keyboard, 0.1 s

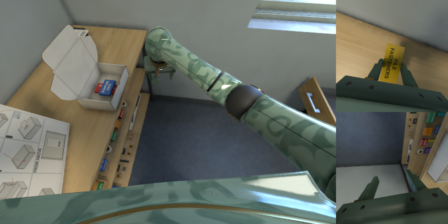R -30 467 456, -2 95 30, -100 0 -7, 75. L -713 515 69, -31 95 1, 3 -1 100, 47. Base. Camera 1408, 0 86 51, 100 0 0

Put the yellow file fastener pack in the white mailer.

L> a1 r2 x2
